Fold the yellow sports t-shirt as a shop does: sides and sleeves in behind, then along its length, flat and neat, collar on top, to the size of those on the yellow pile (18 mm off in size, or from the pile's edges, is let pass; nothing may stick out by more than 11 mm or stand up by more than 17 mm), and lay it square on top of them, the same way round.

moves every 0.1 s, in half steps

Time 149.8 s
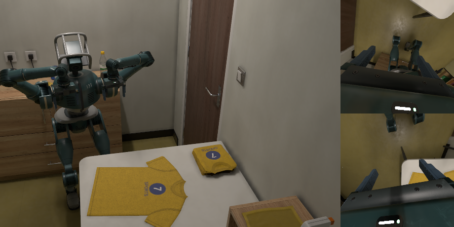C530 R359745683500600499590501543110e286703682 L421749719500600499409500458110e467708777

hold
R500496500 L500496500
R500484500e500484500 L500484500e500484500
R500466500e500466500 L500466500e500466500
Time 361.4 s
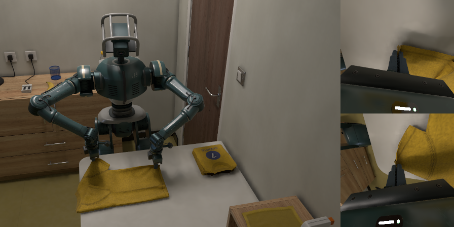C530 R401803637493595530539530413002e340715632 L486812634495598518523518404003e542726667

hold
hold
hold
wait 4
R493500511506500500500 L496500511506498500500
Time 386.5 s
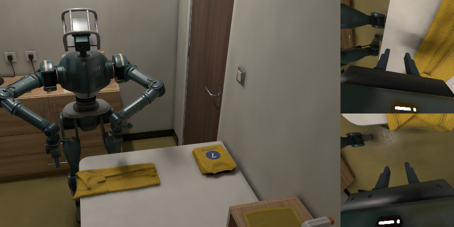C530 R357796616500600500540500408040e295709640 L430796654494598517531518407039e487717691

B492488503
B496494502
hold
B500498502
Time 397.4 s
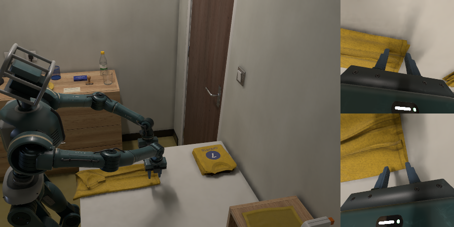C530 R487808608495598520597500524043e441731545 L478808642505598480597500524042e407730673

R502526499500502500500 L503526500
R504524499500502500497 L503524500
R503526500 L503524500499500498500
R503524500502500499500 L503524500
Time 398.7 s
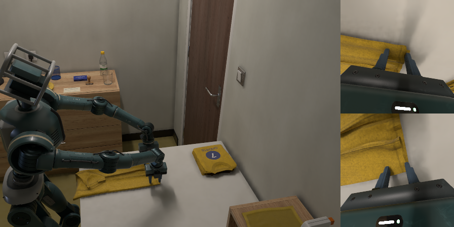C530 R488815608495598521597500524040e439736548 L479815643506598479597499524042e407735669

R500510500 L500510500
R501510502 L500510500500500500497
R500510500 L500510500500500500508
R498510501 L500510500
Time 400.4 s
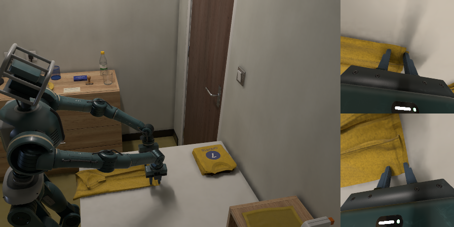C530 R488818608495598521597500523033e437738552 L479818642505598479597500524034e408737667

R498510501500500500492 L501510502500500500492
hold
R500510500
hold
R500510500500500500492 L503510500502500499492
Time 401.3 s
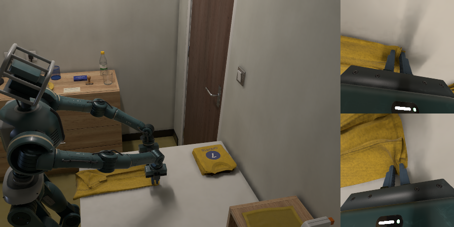C530 R488818608496598521597499523013e437738551 L479818642505598479597501524014e408737666

hold
R500510500500500500495 L501510502502500499494
hold
R502510499
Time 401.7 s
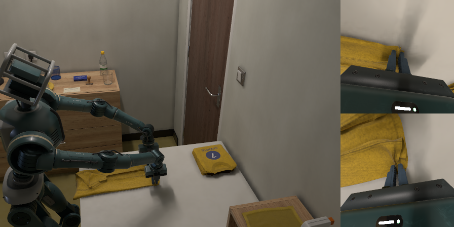C530 R488818608496598521597499523008e437738551 L479818642505598479597500524009e408737666

hold
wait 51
R499502498 L497504500
R493494498 L492496499497502500500
R492486499501498502495 L490488498
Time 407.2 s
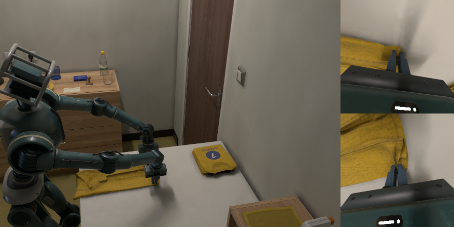C530 R487818608495598521597500523006e438737549 L479817642505598479597500524008e407736668

R490478498 L490480498
R490472498 L489474496
R490470495 L489470499
R490466498 L487466498
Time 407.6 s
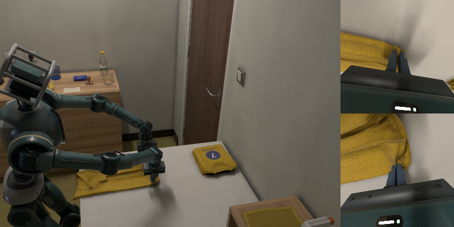C530 R485812607495598521597500524002e441733542 L476812642505597478597500524008e406733674

R490466498 L490466498
R492476499 L493478498
R496492498498500501500
L500500500
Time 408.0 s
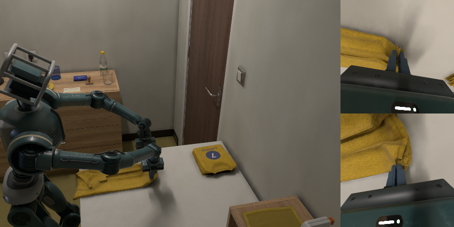C530 R483807607495598521597500524002e443729539 L475807641505597478597500524008e404730677

hold
hold
hold
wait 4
R494482500 L494482500
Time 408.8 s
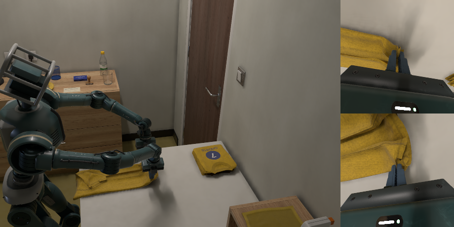C530 R483807607494598521597500524002e443729539 L475807641505597478597500524008e405730677

R489462499e510466478 L489464496e496470517
R486450496 L483454496
R482454494500500500500 L481458496501498502500
R481456496 L481460496
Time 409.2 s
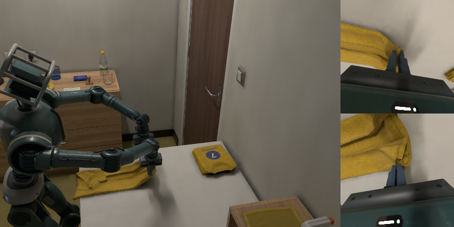C530 R480798606495598521597500524002e445722534 L472799641505598479597500524008e403724681

R476456497 L476458494
R474456493502500499500 L474456493499500498500
R471456493502500496500 L471456493500500497500
R468456493502500496500 L468458490502500496500
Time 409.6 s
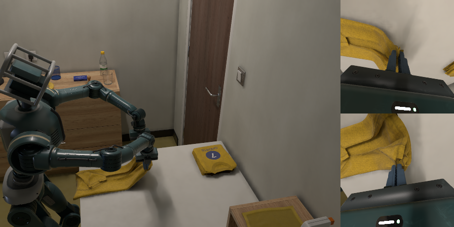C530 R475789605496598522597498524002e446716528 L466790639506598479597499524008e399718687

R464456491502500496500 L465458490502500496500
R461460491500500494500 L461462491500500497500
R458464491 L458464491502500496500
R457468489500500494500 L457468489502500493500
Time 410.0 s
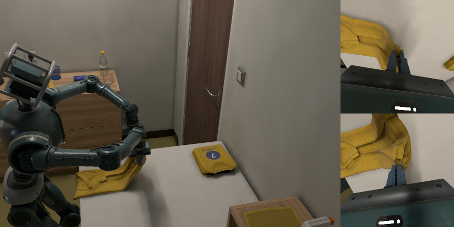C530 R468781603500597522597495524002e445708521 L459782637509598480597496524008e394713693

R457470489502500490500 L456470488501500492500
R454472489502500490500 L453472487502500490500
R451474489502500490500 L450474487502500490500
R448478489502500490500 L450480487502500490500
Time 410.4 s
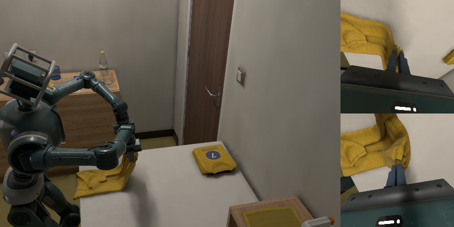C530 R457774600507597524596487524002e444703515 L448775635517597482596488524008e388709698

R447484487502500490500e493472482 L450484487502502490500
R447488487502500487500 L447488487502502487500
R447492487503500485500 L446492485504500486500
R444494487503500485500 L443494485504500486500
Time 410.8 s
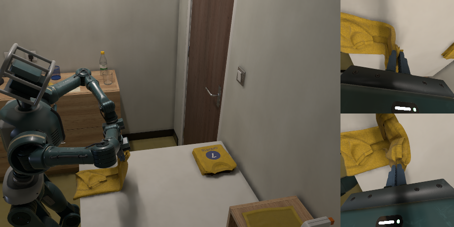C530 R445771598516595526595478523002e443697512 L437772632526595484595478523008e382708702

R444496487504500486500 L444494487503500485500
R443496488504500486500 L444496487503500485500e481496508
R446498488503500485500 L446498485504500486500
R465498490 L465500490
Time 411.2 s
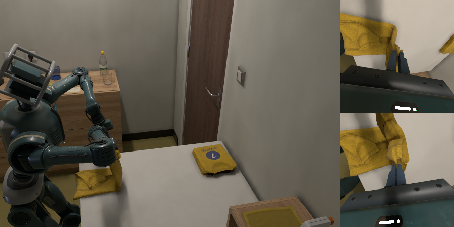C530 R433771595526592529592467522002e442696512 L425771629537592487592467523008e377707705

hold
R500500500 L500502500
hold
hold
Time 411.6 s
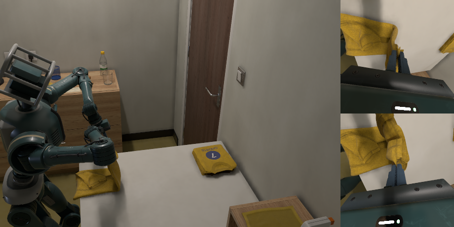C530 R432770594527592529591466522002e442695512 L423772628537592487591466523008e377708705

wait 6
R501500502
L501500502 B499500500
R504500502 L504500502 B498501500
R506500500 L506500500 B497501500
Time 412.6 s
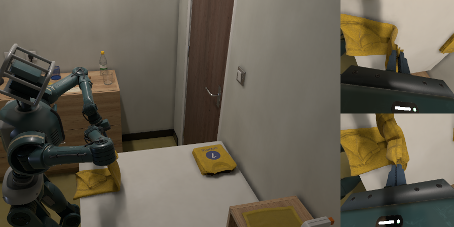C530 R432770595527592529591466522002e442695512 L423771629537592487591466523008e377708705

R507500499 L506500500 B496500500
R508500501 L508500501 B496500500
R510500499 L510500499 B495501500
R511500501 L511500501 B494501500
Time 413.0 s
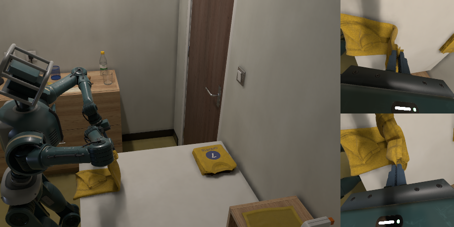C530 R432771594527592529591466523002e440696511 L423772629537592487591466523008e376708704

R513500502e498494501 L513500502 B493501500
R514500501 L515498503 B493501500
R517500501 L515500503 B492501500
R518500503 L518500503 B491501500
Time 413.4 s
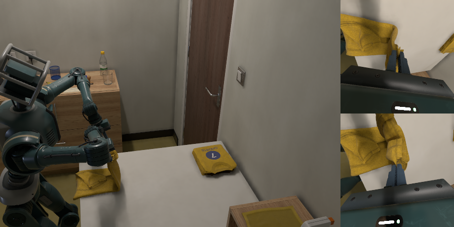C530 R432771595527592529591466523002e437695511 L423772629537592487591466523008e373707704

R520500502 L518500503 B490501500
R520500502 L520500502 B490501500
R521500503 L521500503 B489501500
R523500502 L524500503 B489501500
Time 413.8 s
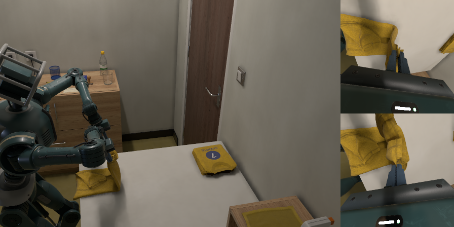C530 R432771594527592529591466523002e433696509 L423772629537592487591466523008e370708702

R524500503 L524500503 B488502500
R525500502 L525500502 B487502500
R527500504 L527500504 B486502500
R527498504 L527500504 B486501500
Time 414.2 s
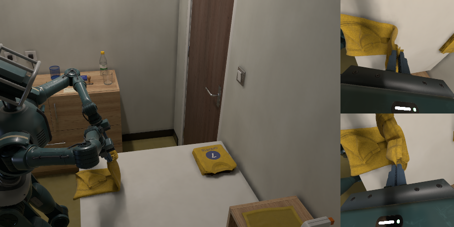C530 R432771595527592529591466523002e427696508 L423772629537592487591466523008e367708700

R528500502 L527500504 B486501500
R529500504 L528500505 B486502500
R529500504e500496503 L531500505e510494494 B485502500
R531500505 L531500505 B484502500
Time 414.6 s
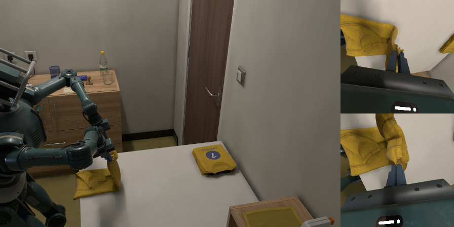C530 R432771595527592529591466523002e421696508 L423772629537592487591467523008e363708698

R532500504 L531498503 B484502500
R531500503502500499500 L532500504 B484502500
R532500504 L534500506 B484502500
R534500506 L532500504 B483502499
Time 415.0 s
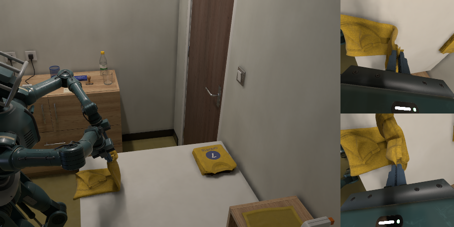C530 R432771595528592529591465522002e415697507 L423772629537592487591467523008e359707695

R534498506 L532498504500500497500 B483502499
R535498504 L535500504 B482502500
R537498503 L535500504 B482502500
R535500504 L535500504 B482502500
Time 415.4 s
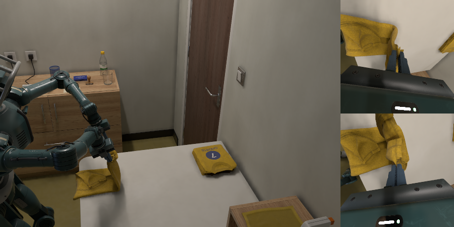C530 R432770595528592529591465522002e407699507 L423772629538592487591466523008e354708692

R535500504 L535500504 B483502500
R535500504 L536500506 B482502500
R535500504 L535500507 B482502500
R532500504e502500512 L532498504 B482502500
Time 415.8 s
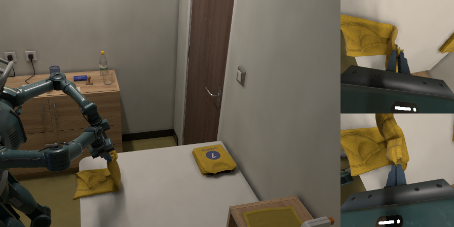C530 R431771595528592529591465522002e400700508 L423772629538592487591466523008e350709688

R535500504 L535500504 B483503500
R537500503 L535500504e517498483 B483503500
R535500504 L534500506e516498484 B483502500
R534500506 L534498506e516500484 B482502500
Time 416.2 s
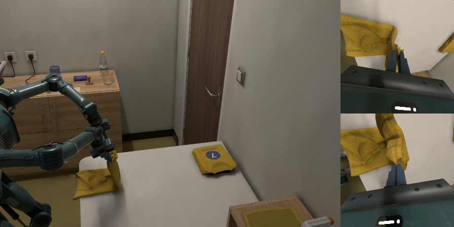C530 R432771595528592529591465522002e394701510 L423772629538592487591466523008e346709684

R532498504 L532500504e516502481 B483502500
R532500504 L532500504 B483502500
R534500503 L534500506 B484502500
R532496504 L532496504 B484502500
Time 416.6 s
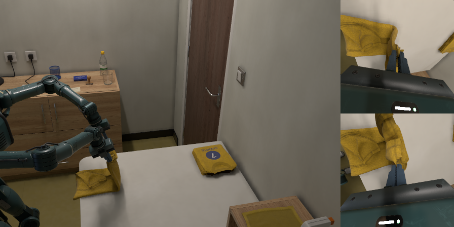C530 R432770595528592529591465522002e387704512 L423771629538592487591466523008e342710680

R529500504e503502516 L529500504 B484502500
R529502504 L532500504 B484502500
R529500504 L529500504 B485502500
R529502504 L527502504 B486501500
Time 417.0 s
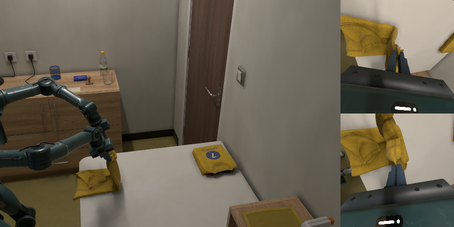C530 R431771595528592529591465522002e381705515 L423772629538592487591466523008e338710675

R528500502 L528500505 B486501500
R527500504 L528498502 B486502500
R524498503 L524498503 B487502500
R524500503 L524500503 B488502500
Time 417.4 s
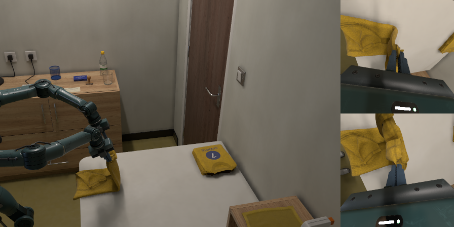C530 R431770595528592529591465522002e375707518 L422772629538592487591466523008e335711670

R524500501 L524500503 B489501500
R523502502 L523500502 B489501500
R519500504 L521498503 B489501500
R519500504500498500500 L518500503 B490501500
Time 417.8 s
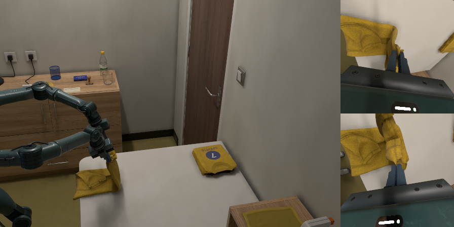C530 R431771595528592529591465522002e370709520 L423771629538592487591466523008e333712665

R518498503 L518500503 B491501500
R517500501 L517500501 B492501500
R516500500 L514500501 B492501499
R514500501 L513500502 B493501500
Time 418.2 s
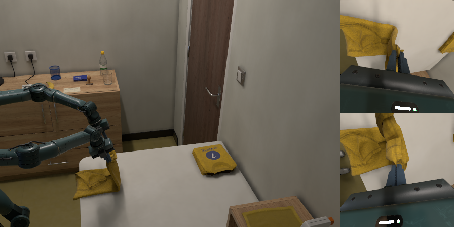C530 R431771595527592529591466523002e367710523 L422772629538592487591466523008e331713662

R513500502 L511500501 B494501500
R510500502 L513498502 B495501500
R508500501 L510500502 B495501500
R506500500 L508498501 B496500500
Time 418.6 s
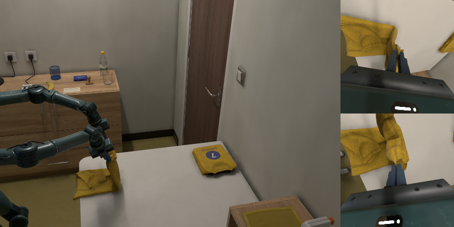C530 R431770595527592529591466523002e364711526 L422772629538592487591466523008e330714659

R506500500 B497500500
R506500500 L503500500 B498500500
L503502500
R501500502
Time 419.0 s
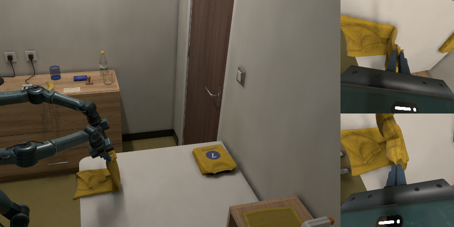C530 R431770595527592529591466523002e363711526 L422772629538592487591466523008e330714657

hold
hold
hold
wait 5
R485502494500500494500 L485502494502500496500
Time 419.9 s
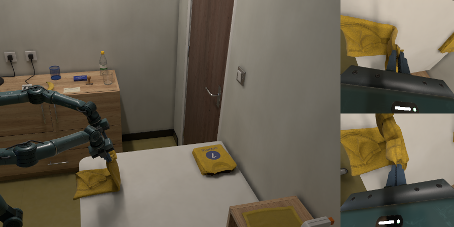C530 R431771595527592529591465523002e363711527 L422772629538592487591466523008e330714657

R467506489502500490500 L468506490504500492500
R459508485502500490500 L458510488504500489500
R460510487502500490500 L458512488501500489500
R461514488502502490500 L461516488501500489500
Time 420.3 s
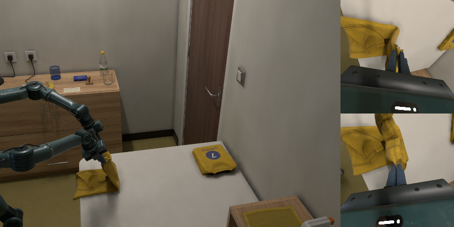C530 R425772593533589530589460523002e363708515 L416773627543589489589460522007e325712667

R460518489502502490500 L461518488502500490500
R458520488502500490500 L461520488504500492500
R460524487502500490500 L460524489504500492500
R461528491502500490500 L458530491501502492500
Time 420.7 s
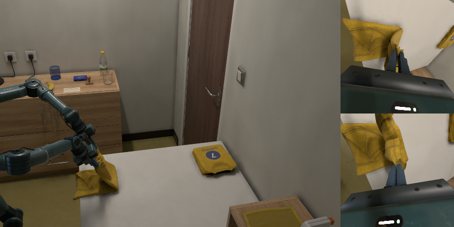C530 R415777590541586532585452521002e363706507 L406778624551586491585452521007e320712673

R462532493502500493500 L461532491501502492500
R464536491502500493500 L462536493502500490500
R467536491502500490500 L465536490504500492500
R467538491501500492500 L467536491502500493500
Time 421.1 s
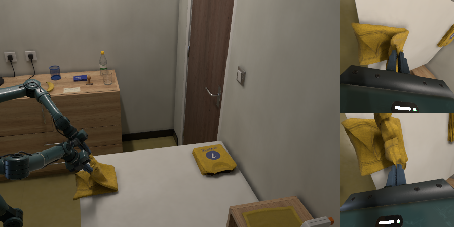C530 R407784588546582534582446520002e363709504 L398785622556582492582446520007e317716677

R471536493502500493500 L471538493500500494500
R474538493500500494500 L474540493500500494500
R476542494500500494500 L476540494502500493500
R478544495502500493500 L478540495502500493500
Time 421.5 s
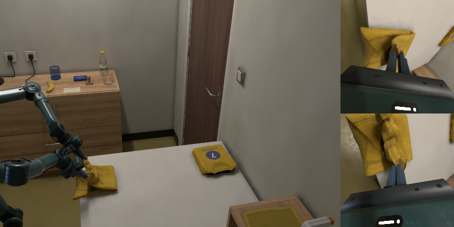C530 R401792587550580534579442520002e362715502 L393793621560580492579442520007e315722679

R481542496502500493500e500530500 L479540497500500494500e494526500
R487526498 L487526498
hold
hold
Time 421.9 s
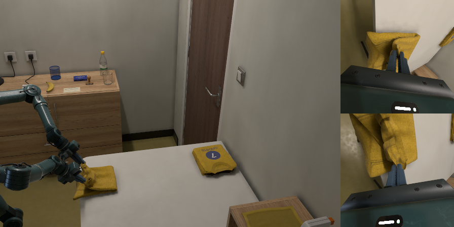C530 R398798586552578535577440519002e362719502 L390798620562578493578440520007e314725679

hold
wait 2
L500500500502500499500
hold
hold
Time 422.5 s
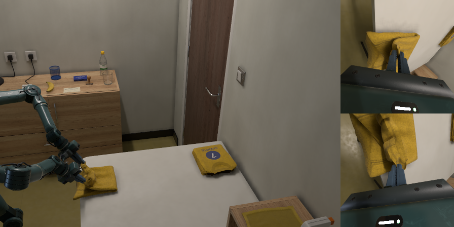C530 R398798586552578535578440519002e362719502 L390798620563578493577440519007e314725679

hold
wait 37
R495514497 L496514498
R490528495500500497500 L490528498502500499500
R489536496 L489534496
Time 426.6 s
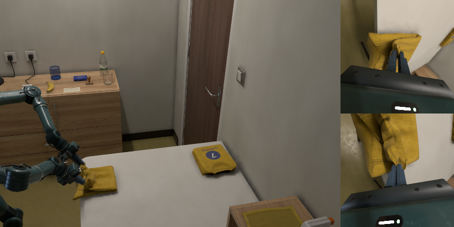C530 R397801586552578535577439519002e362721501 L389801620563578493577439519007e314727679

R490534498 L489532496503502497500
R493532498 L492530496
R493532498 L493532498
R496530498 L494528500
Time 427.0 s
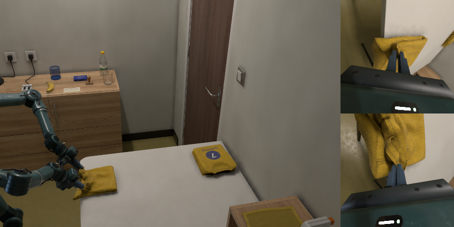C530 R396807585553577535577439519002e361726502 L387807619564577494577438518007e314732678

R496528498 L496526501
R497518500 L497516500
hold
hold
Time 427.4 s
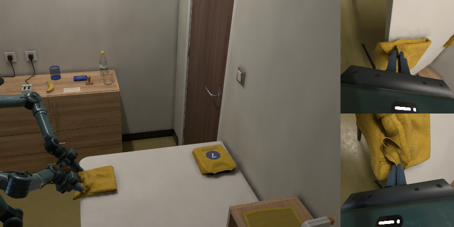C530 R395812585553577535577439519002e361729502 L387811619564577494576438518007e313734677

hold
hold
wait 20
R494502500500500497500 L496502498499500498500
R489502499500500494510 L490504498497498497504
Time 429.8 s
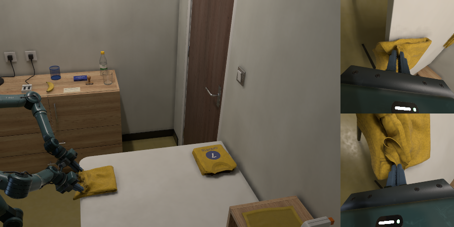C530 R394812585554577535576438519002e360730502 L386812619564577494576438518009e313735677

R489502499502500496509 L490502498
R493500498502500499520 L494500500499500498511
R496498498 L497496500
R497494500500500500518 L496496498500500500513
